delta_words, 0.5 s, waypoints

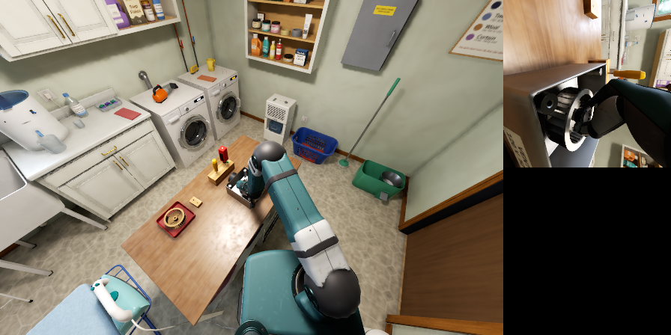R -29 881 574, 32 75 58, -92 9 39, 14, tips 15 26 125, 15 67 126, 6 43 74. Base. Camera 955, 0 78 63, 100 0 0

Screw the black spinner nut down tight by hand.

R up 1 away 2 tipnear 15 cw 16 tipleft 9 close 14t501515496i502485495m500500495 B500500500
